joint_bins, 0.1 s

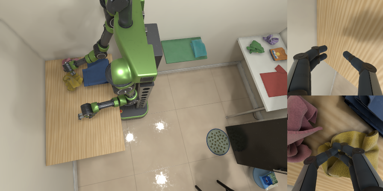R joints -7 18 52 -39 -55 -103, 577 -208 36, -3 4 -100, -63 77 5, 0, tips 0 -2 140, 12 2 143, -12 -3 144. L joints 12 -16 119 0 -105 -5, 435 290 211, 61 8 -79, -78 -11 -62, 40, tips 0 29 146, 12 -28 147, -12 -28 147. Torso joints 817. Base. Camera 75 533 1524, -12 -27 -95, -99 14 9

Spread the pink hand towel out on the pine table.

128 127 135 130 121 127 1 128 128 128 128 128 128 128 128 128 128 128 128 128 128 128 82 128 128 128 128 128 128 128 128 128 128 128 128 128
